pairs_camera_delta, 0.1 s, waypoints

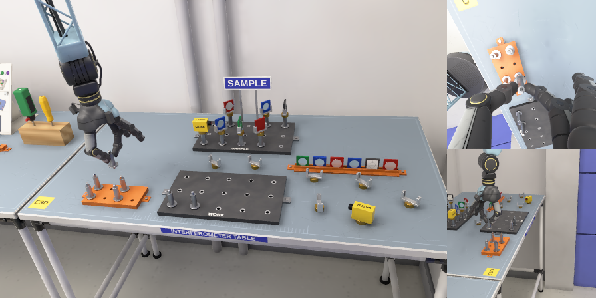R -339 13 1189, 13 81 57, 52 -54 66, 10, tips 0 -19 175, 30 106 171, 0 15 177, -30 104 172. Base. Camera 737, -10 -85 -52

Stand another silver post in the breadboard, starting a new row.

position x=+59 y=-14 z=-8 rotation rx=+0.4 ry=+2.3 rz=+1.5 grip=-10 thumb thumb_x=+0 thumb_y=+11 thumb_z=-4 index index_x=+0 index_y=-5 index_z=+3 middle middle_x=+0 middle_y=-18 middle_z=-8 ring ring_x=+0 ring_y=-5 ring_z=+2 | base forward=+0 left=+0 turn_left=+0.0
